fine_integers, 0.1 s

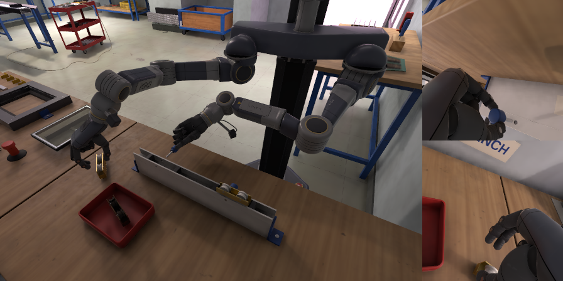R 609 -517 105, 1 0 -100, 73 -68 0, 38, tips 15 20 124, 24 74 125, 6 73 125, -10 40 66, -22 39 59. L 461 -327 81, 97 -24 4, 14 69 71, 7, tips 15 -32 124, 16 -63 125, 7 -45 63, -10 -43 56, -22 -42 51. Base. Camera 934 -25 575, -71 -27 -65, -33 94 -2
60851,-51673,10499,28764,12563,79,3821,1477,2017,12449,2421,7369,12518,595,7308,12548,-976,4026,6590,-2166,3940,5922,46058,-32696,8122,7609,13516,4318,685,1498,-3195,12407,1553,-6271,12534,664,-4490,6296,-990,-4255,5576,-2171,-4175,5076,0,0,0

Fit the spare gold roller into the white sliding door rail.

57979,-55270,10578,29130,11678,-63,3833,1487,2019,12450,2413,7437,12511,591,7302,12545,-977,4028,6605,-2150,3941,5926,46042,-32730,8144,7605,13517,4317,0,1685,-4818,11896,1819,-4585,11941,656,-4445,6368,-1019,-4237,5591,-2131,-4176,5074,-14,13,-2
